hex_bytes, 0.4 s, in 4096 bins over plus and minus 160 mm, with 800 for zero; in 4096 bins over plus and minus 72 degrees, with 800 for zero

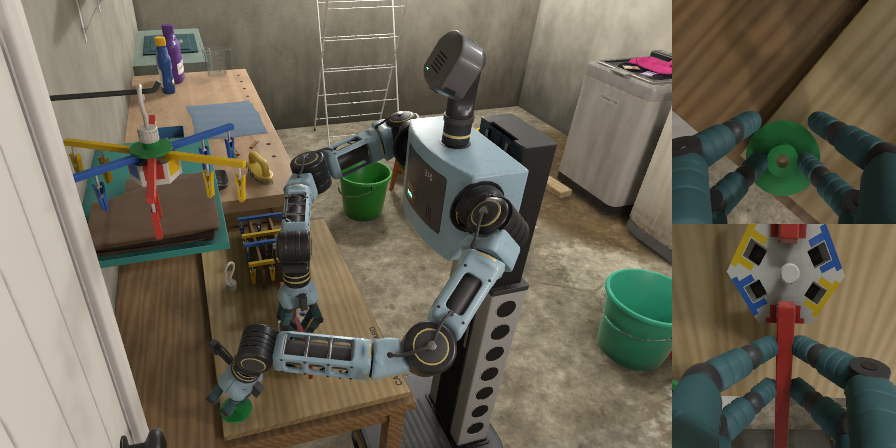R -69 841 852, 4 100 -8, 95 -1 32, 5, tips 19 -10 130, 19 12 131, -19 10 130, -19 -12 130. L -207 892 704, -34 91 23, 57 0 82, 33, tips 19 25 131, 19 -24 131, -19 -20 133, -19 18 133. Base. Camera 1750, 1 54 84, 100 -1 0

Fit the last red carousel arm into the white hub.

7FD7FE873800800800FFF800800800800800800800800800800800800800800800800800800B49800800800800800800800800800800800800800800800
